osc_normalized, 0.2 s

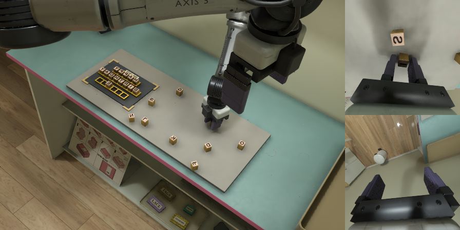R 607 6 688, 0 0 -100, 0 100 0, 94. L 273 383 41, 0 0 -100, 98 -18 0, 31. Base. Camera 825 -394 1082, -47 48 -74, 67 74 6

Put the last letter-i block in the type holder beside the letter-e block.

[0.000, 0.000, 0.000, 0.000, 0.000, 0.000, -1.00, -0.002, -0.001, -0.002, 0.007, -0.011, 0.000, 1.00, 0.000, 0.000, 0.000]
